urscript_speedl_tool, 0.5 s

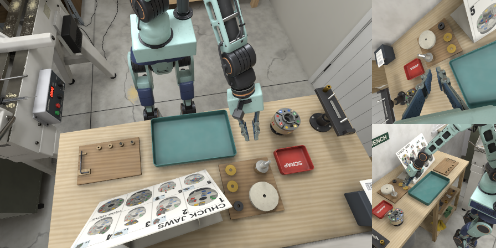R 208 644 248, 30 87 -38, -95 33 0, 17. Base. Camera 809, -2 91 41, 100 2 0

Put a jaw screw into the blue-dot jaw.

speedl(in_tool([0.063, 0.271, -0.071, -0.12, 0.31, 0.32]), a=5)
rq_move(224)
set_base([0.000, 0.000, 0.000])
